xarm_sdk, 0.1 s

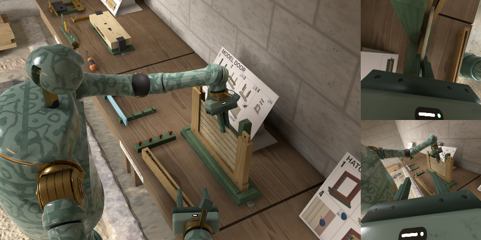R 387 -295 420, 16 97 -16, 99 -17 -1, 54. L 626 147 217, 11 -39 -91, -97 -26 0, 7. Base. Camera 187 -1024 1323, 17 74 -65, 98 -22 0
right.set_servo_cartesian([386.9, -295.2, 420.4, -176.3, -80.7, 76.7])
right.set_gripper_position(418)
left.set_servo_cartesian([625.9, 146.5, 217.1, -179.9, -23.9, -75.1])
left.set_gripper_position(55)
base.move(0.0, 0.0, 0.0)

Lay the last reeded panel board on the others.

right.set_servo_cartesian([386.9, -294.9, 420.4, -176.3, -80.7, 76.6])
left.set_servo_cartesian([625.7, 146.6, 215.7, -180.4, -23.6, -74.9])
left.set_gripper_position(233)
